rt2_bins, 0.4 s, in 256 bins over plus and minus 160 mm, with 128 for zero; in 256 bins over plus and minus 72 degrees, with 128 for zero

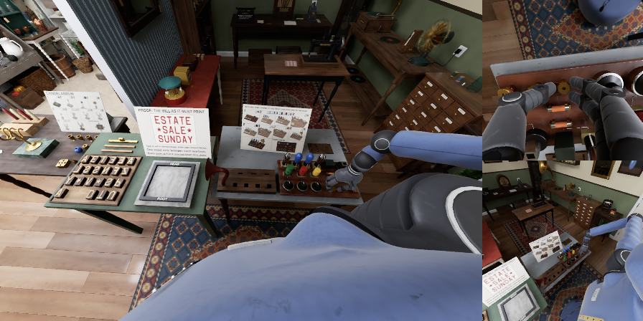R 308 -649 72, 0 0 -100, 55 83 0, 23, tips 0 -24 177, 15 22 178, -15 22 178. Base. Head -20 54. Camera 120 -36 878, 55 -19 -81, -34 -94 -1

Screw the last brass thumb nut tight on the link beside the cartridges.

0 130 128 128 128 128 200 216 128 128 128 128 128 128 128 128 128 128 128 128 128 128
